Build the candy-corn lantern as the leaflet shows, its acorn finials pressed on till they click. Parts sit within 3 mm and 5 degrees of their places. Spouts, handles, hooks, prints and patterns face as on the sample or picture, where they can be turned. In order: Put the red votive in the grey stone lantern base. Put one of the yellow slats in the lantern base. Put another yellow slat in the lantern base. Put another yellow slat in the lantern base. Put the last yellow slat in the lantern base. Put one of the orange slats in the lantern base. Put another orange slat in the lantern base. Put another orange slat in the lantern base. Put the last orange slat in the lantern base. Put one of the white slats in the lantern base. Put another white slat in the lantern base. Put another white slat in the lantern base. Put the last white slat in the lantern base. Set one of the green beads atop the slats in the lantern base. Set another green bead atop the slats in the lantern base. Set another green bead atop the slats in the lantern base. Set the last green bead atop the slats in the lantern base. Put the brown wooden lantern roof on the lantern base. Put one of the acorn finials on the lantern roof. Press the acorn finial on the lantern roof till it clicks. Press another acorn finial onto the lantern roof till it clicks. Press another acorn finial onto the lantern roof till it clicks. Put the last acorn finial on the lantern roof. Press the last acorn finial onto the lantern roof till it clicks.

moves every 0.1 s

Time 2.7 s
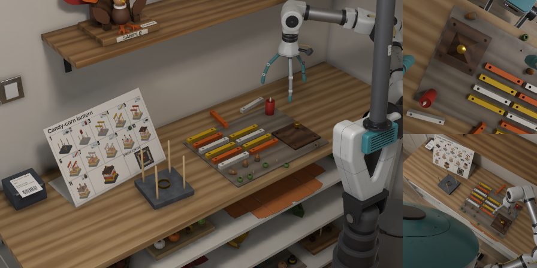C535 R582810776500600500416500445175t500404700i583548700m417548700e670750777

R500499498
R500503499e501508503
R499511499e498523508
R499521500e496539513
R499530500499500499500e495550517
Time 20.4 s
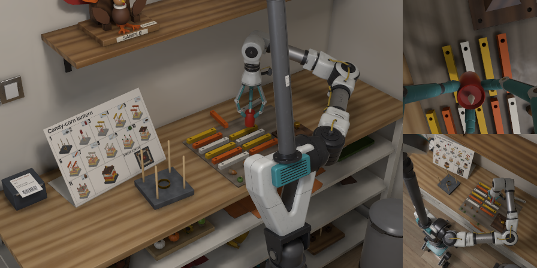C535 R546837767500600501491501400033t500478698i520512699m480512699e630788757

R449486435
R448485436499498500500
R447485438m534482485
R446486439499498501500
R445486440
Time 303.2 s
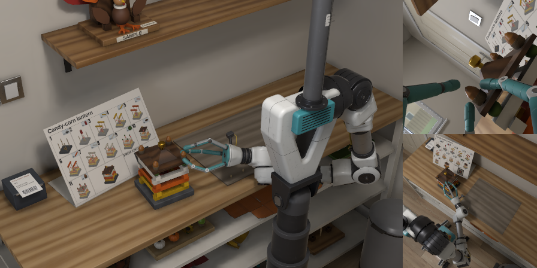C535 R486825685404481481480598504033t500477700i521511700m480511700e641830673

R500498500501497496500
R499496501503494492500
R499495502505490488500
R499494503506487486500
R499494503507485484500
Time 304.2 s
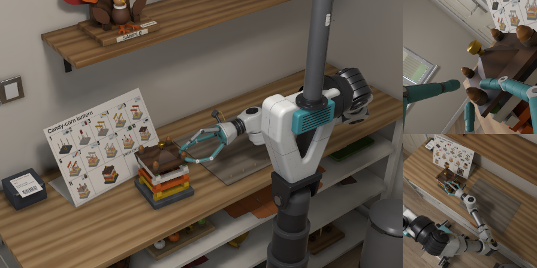C535 R485824685416519449509597521033t500477700i521512700m480511700e636802723

R497494503515482486500
R496494502517482487500
R496493502519481487500
R495494501520481488500
R495494500522481488500
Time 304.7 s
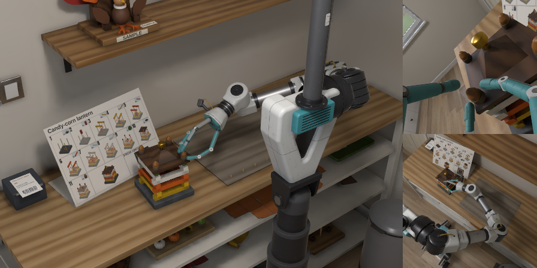C535 R485824686434543439516588544033t500477700i521512700m480511700e620779741

R495494499523481489500
R495494498525481489500
R494495497526481489500
R494495497527481489500
R494495496528481489500
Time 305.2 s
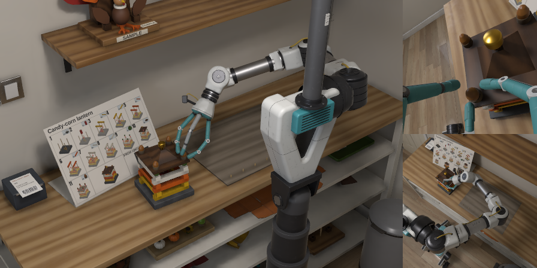C535 R484824686458571444511566574033t500477700i521512700m480511700e600758747

R495495495528481489500e443440495
R495495494529482488500e439440488
R495495494529482488500
R495496493530482488500
R495497493529483488500
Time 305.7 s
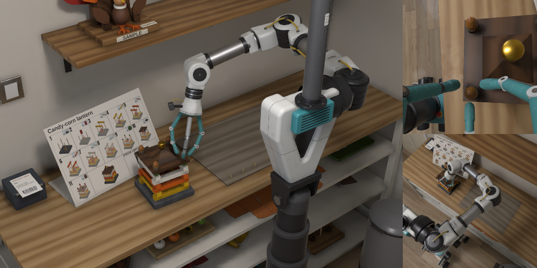C535 R484824685485595473494527596033t500477700i521512700m480511700e575735742

R495497493528484488500
R496498493524487490500
R498499494519489492500
R499499496512493495500
hold
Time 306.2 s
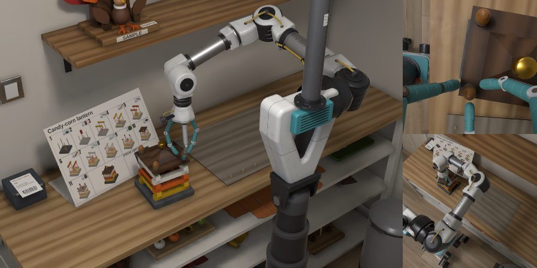C535 R483824685499600498481502598033t500477700i521512700m480511700e556722730

hold
hold
hold
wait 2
Rt500504500i497499500m503499500
Rt500509500i492496500m508496500
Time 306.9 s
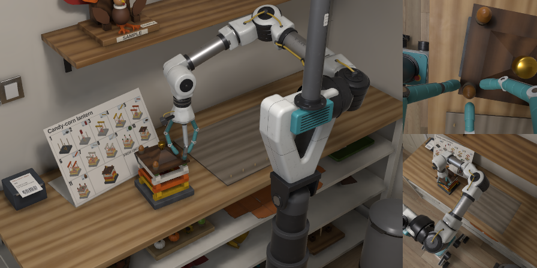C535 R484824686500600500480500598032t500478700i520511700m481511700e555721729

Rt500504500i497499500m502499500
Rt500506498i493496498m507496498
Rt500503500i498498500m502499500
Rt500505500i496497500m504498500
Rt500498501i497498501m498501501
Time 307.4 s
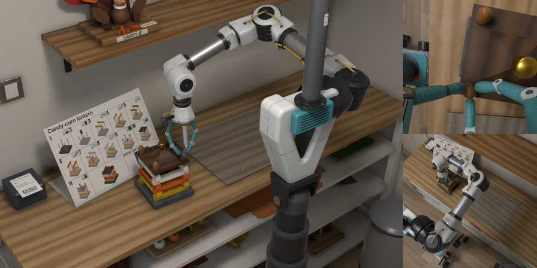C535 R484824685500600500480500598017t500486700i513507700m487508700e555721729

Rt500503499i497498499m504498499
Rt500508497i491495496m510494496
R500500498t500511496i489494495m513492495
hold
Rt500508497
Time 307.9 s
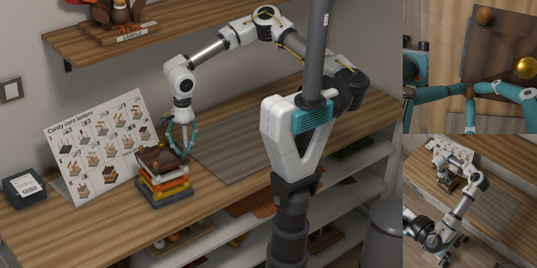C535 R484824685500600500480500598014t500487699i511506699m488508699e555721729

hold
hold
R500502499t500515495i481489492m521488491
R500505499t500524490i470483484m532481484
R500508499t500527489i467481482m534480482
R499510499t500530487i463479479m539477478
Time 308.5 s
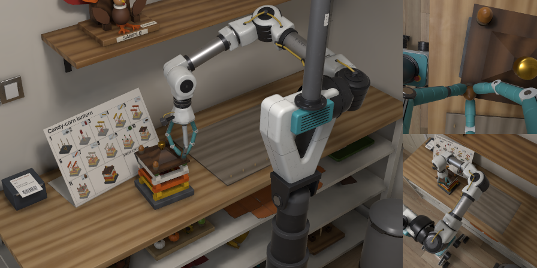C535 R484825685499600500480500598012t500488698i510506698m488508699e555722729

R499512499t500533484i459477475m543474474
R500514499t500536482i455474471m547472470
Rt500537482m546472471
R500514499500500499500
hold
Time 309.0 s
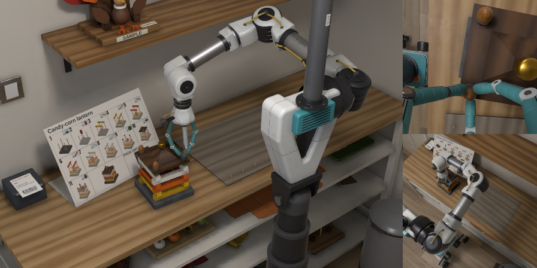C535 R484825685499600500480500598011t500489697i510506697m489508698e555722729

hold
R500509500
R500505500
R500501499
R500497499
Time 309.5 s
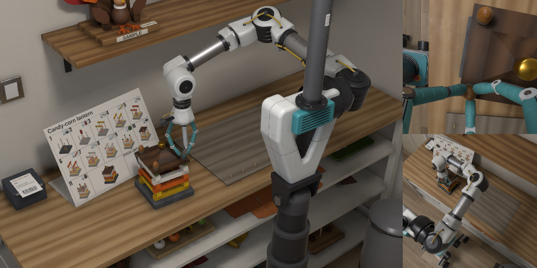C535 R484825685500600500480500598011t500489697i510506698m489508698e554722729

R500497499
R500497499
Rt500534484i459476475m543474474
Rt500526489i467481482m534479482
Ri468482484m533480483
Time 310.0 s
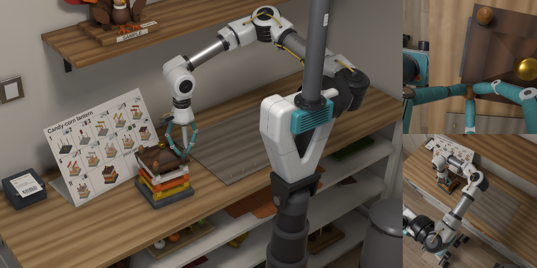C535 R484825685500600500480500598012t500488698i510506698m488508698e555722729

Ri468482483
hold
hold
R500497499
R500496499
Rt500530487i463479479m538477479
Rt500533484i459477475m542475475
R500496499t500537482i455474471m546472471
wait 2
R500497499t500519492i476486488m525485488
R500498499t500499500i500500501m500500501
Ri501500500m499500500
Rt500499500i501501500m499501500
